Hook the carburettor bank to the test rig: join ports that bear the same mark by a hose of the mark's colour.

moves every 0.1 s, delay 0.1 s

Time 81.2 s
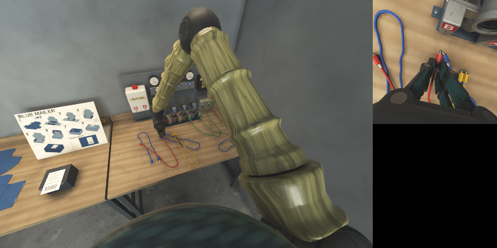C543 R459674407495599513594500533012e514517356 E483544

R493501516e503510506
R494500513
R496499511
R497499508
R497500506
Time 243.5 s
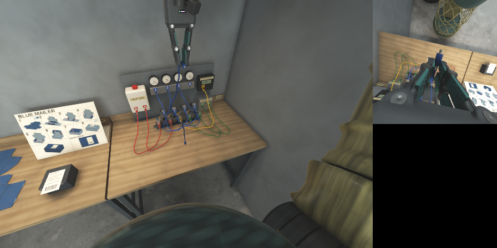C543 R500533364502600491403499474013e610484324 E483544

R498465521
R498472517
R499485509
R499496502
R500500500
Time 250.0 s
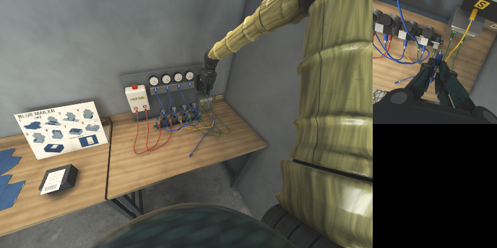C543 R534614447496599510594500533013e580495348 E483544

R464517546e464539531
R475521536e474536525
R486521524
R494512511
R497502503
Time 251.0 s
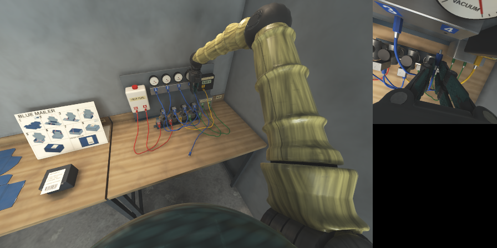C543 R517625470496599511594500533013e563515363 E483544

R500499499
hold
hold
R496499506
R492498513
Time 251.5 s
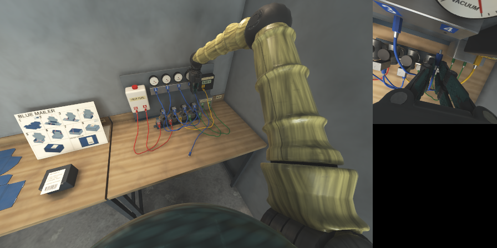C543 R517625470496599511594500533013e563515363 E483544

R492499515
R494499513
R496499510
R497499508
R497500506
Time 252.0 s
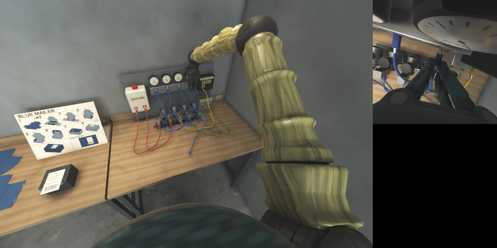C543 R514624477496599511594500533013e558522366 E483544

R498500505
R498500504
hold
R499500503501501500500
hold
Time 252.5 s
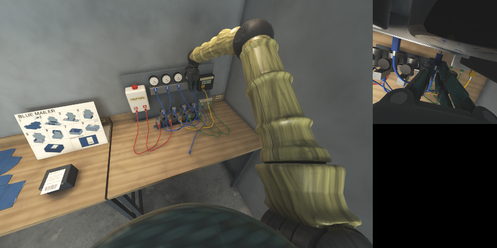C543 R514624478496599511594500533013e557524368 E483544

R499500503501500500500
hold
R498500504
R497498506
R497497508
R496497510
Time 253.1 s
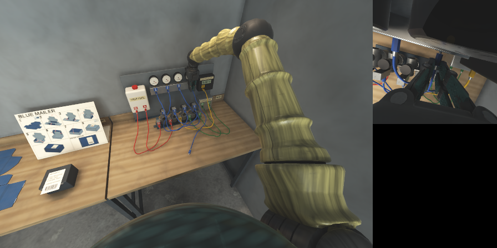C543 R513624479497599510594500533013e556524368 E483544

R496497511
R496497511
hold
hold
hold
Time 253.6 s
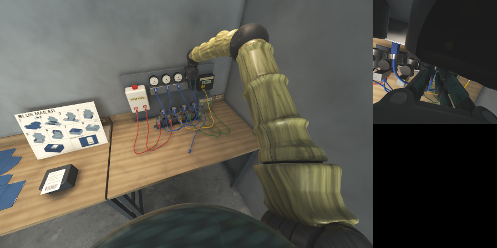C543 R513624480497600509594500533013e555527369 E483544

R499498503502500500500
R500499499501500500500
R500499498
R500499498
hold
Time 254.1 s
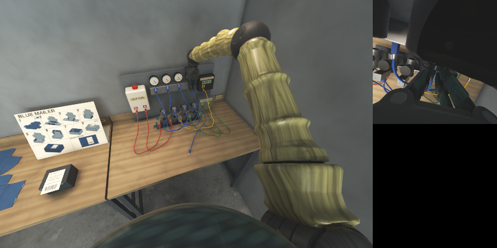C544 R513624479497599510594500533013e555525368 E483544

hold
R499499499500500500513
R499499500
hold
hold
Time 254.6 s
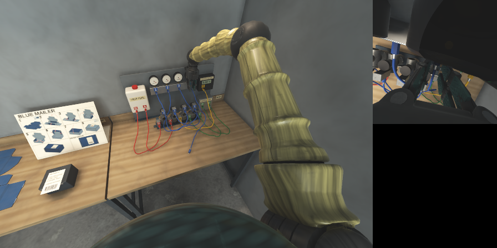C543 R513624479497599510594500533026e555525368 E483544

hold
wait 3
R500486498501500500528
R501473494
R504469487500500500500
R507476478499499500500e517473486
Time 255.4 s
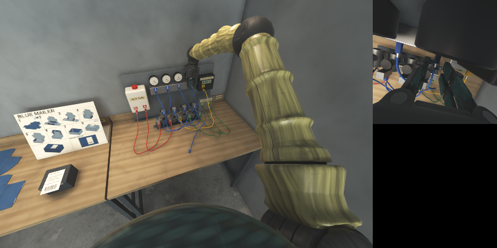C544 R513619478497599511594500533042e556521366 E483544

R512486465500494500500e528466481
R517495453500487500500e537463476
R520498444499478500500e545467474
R519499439499470500500e551473473
R516504437499464499500e554482475
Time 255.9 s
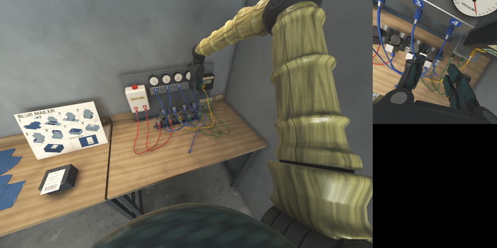C543 R521612458495599510586499551054e573503355 E483544

R513508437498461499500
R507515439498458499500
R500521442499457500500
R493527446499457500500
R488531449498456499500e522518504
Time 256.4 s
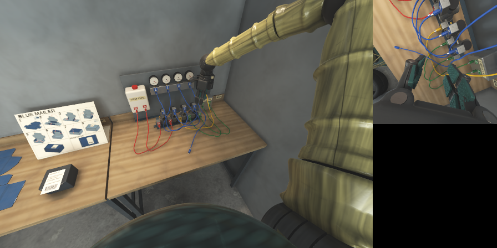C543 R526618424490599505529498596054e598498344 E483544

R484534452499456499500e514522510
R482536454499456499500e508522512
R481539454499457499500
R481542456499459500500
R483546460500461500500
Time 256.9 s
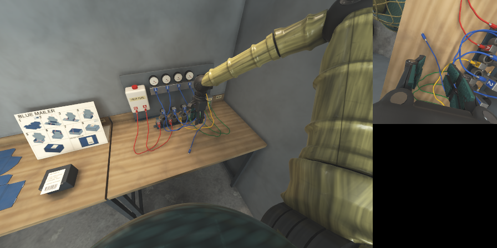C543 R518637398493600496448500586054e604507348 E483544

R486551465500464500500e484528523
R490555474499469500500e483532525
R494556483499475500500e480533524
R496547490500485500500e484526518
R497534494501493501500
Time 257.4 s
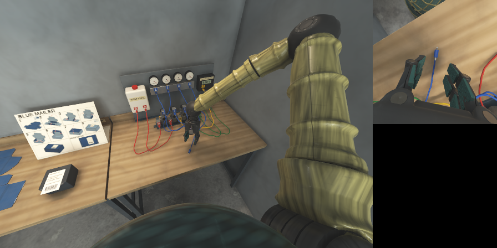C543 R512666381497600492408501538054e594523361 E483544

R499517497
R500504499500500500500
R500499500
hold
R500501500501501500474
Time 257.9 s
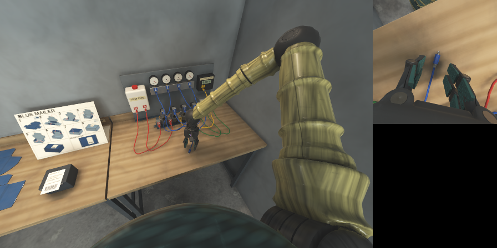C543 R511675380497600492405500532054e591528364 E483544

R500504500507501497500
R500507500512501495500
R498510499509500497500
R498514499504500499500
R502513500
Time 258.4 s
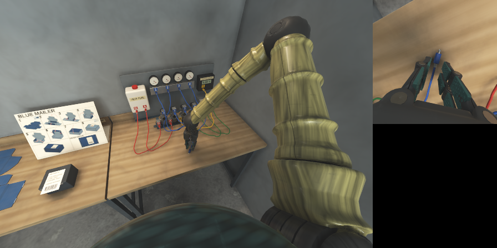C543 R512678380501600504406500533028e580522365 E483544

R502509501
hold
hold
hold
hold
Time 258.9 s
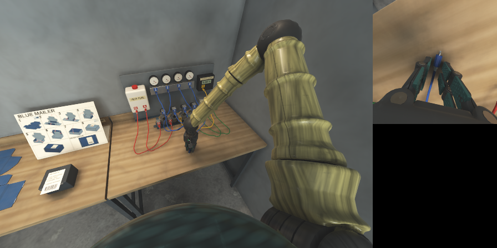C543 R512682380501600505406500533028e577524366 E483544

R500501500
hold
R499500499500500500472
hold
hold
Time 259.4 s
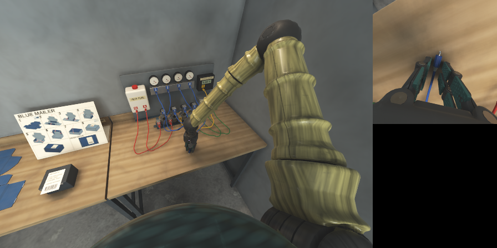C543 R511682380501600505406500533027e576524366 E483544

hold
hold
R500499500
hold
hold
hold
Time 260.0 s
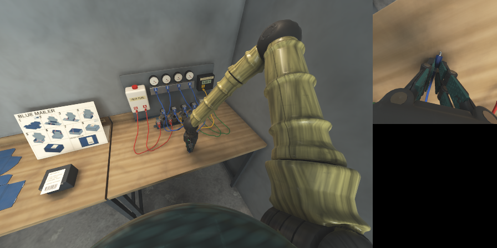C543 R511682380501600505406500533013e576524366 E483544

R500486500500501500500e508492495
R499469500500504500500e514482489
R496454501499515500500e516473484
R491446502498528501500e514469481
R481446506497537502500e506471483
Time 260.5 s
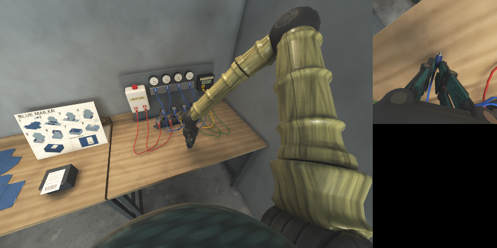C543 R510667380501600504412499548013e581517362 E483544

R474452509497542502500e495475486
R468460511497544503500e485479490
R465467512498543503500e478481492
R462471514499543503500e471481493
R462475514500544504500e467481492
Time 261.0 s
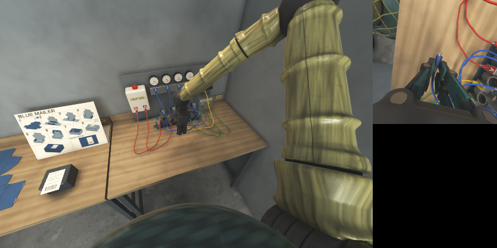C543 R495644385498600499473500596013e577503354 E483544

R461478514500544504500
R461481515501543504500
R459484518502544504500
R457489518502543503500
R457501520503541502500e436495489
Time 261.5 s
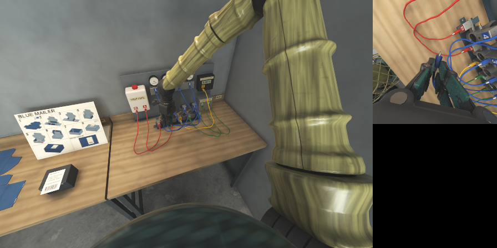C543 R473634394492600505554500584013e554493349 E483544

R460515523503539502500e433506493
R473532523503535502500e437516498
R489542522503529502500
R507535520502517501500
R522522518502506501500
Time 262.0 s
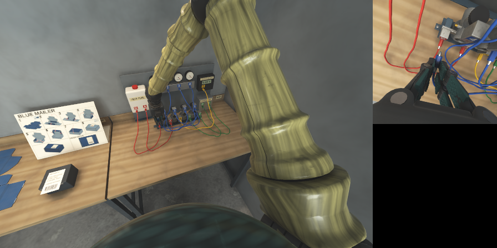C543 R459648406495599513593500535013e522498346 E483544

R530510515
R529503512500500500500
R517501506
R505501501
hold
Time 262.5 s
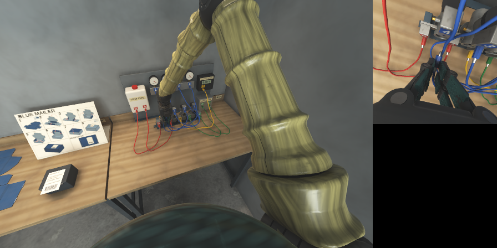C543 R470652412495599514594500533013e526501351 E483544

hold
hold
hold
R498500507
R497500513
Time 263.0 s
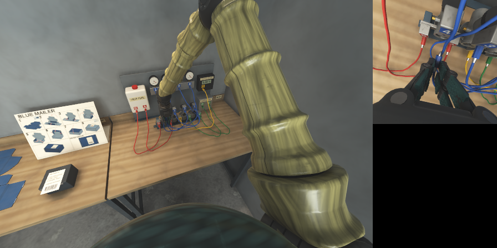C543 R470652413495599514594500533013e526501350 E483544

R496501515
R496501513
R497499511
R497499508
R497499507
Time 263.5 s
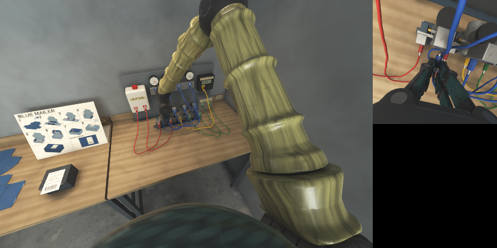C543 R468652420495599514594500533013e527505354 E483544

R498500505
R499500505
hold
hold
hold
R498498507
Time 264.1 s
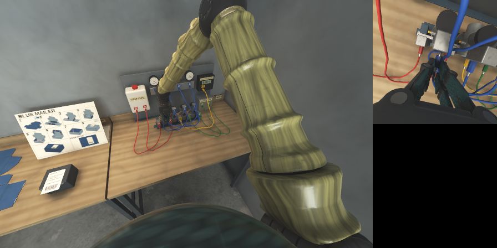C543 R468652421495599513594500533013e527506355 E483544

R497495510
R496495512502500501500
R495495513
R495495514
hold
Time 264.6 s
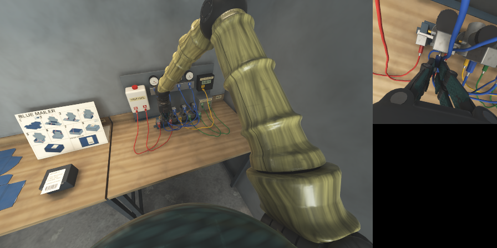C543 R467652421496599510594500534013e528508356 E483544

hold
R498497507e498493495
R500499501506501502500e497490493
R501500497
R502500494
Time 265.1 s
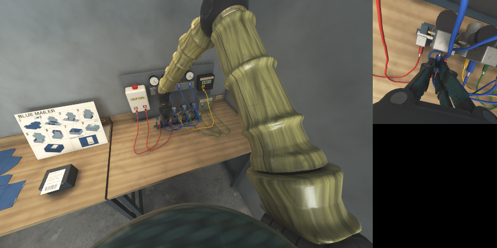C543 R468652420495599514594500533013e528506354 E483544

R503502495
R503502500
R501501503
R499500505
R497499506
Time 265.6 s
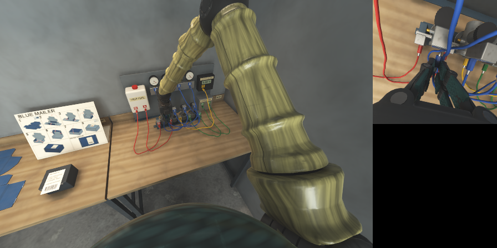C543 R469652420495599515594500533013e527505353 E483544

R497500506
hold
R498500505
hold
hold
R500500500
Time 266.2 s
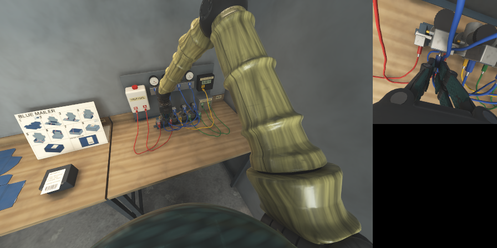C543 R468652421495599514595500533013e527506355 E483544

R502500496
R502499490
R502498485
R502497483
R502498483
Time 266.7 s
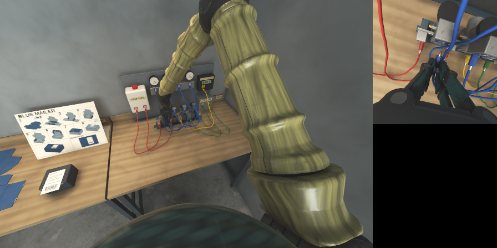C543 R470652416495599515595500533013e527503352 E483544

R502500489
R501500496
hold
hold
hold
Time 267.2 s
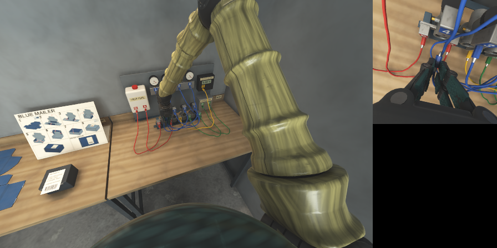C543 R470652412495599515595500533013e526501350 E483544

hold
R496500506
R492500513
R492500515
R494500513
R496499510
